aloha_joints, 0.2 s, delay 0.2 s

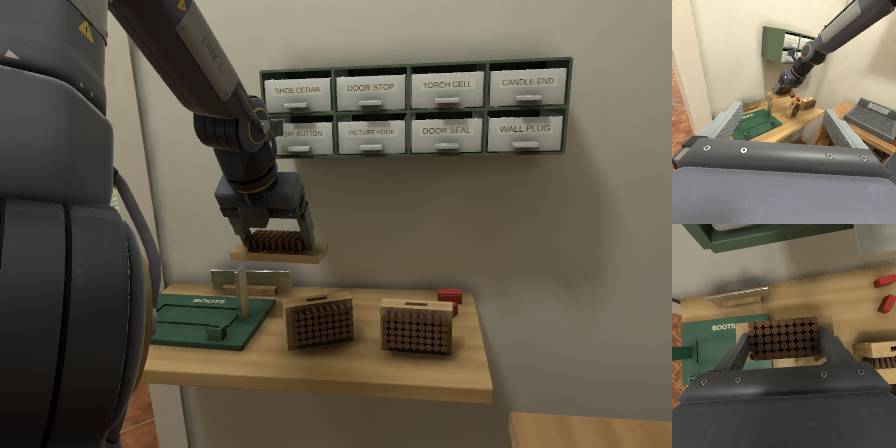R joints -31 48 -47 96 28 13 -13, 612 -251 151, 53 -12 -84, -23 -97 0, 89. L joints 12 16 -13 143 96 70 15, 377 107 285, 57 -82 -7, -82 -57 8, 110. Torso joints 527. Camera -137 -355 395, 96 2 -29, 1 -100 -4
[0.207, 0.287, -0.219, 2.491, 1.670, 1.215, 0.270, 1.00, -0.538, 0.838, -0.825, 1.682, 0.497, 0.235, -0.234, 0.81, 0.527]

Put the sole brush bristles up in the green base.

[0.208, 0.288, -0.220, 2.491, 1.670, 1.216, 0.269, 1.00, -0.810, 1.020, -0.972, 1.574, 0.539, 0.380, 0.007, 0.68, 0.527]
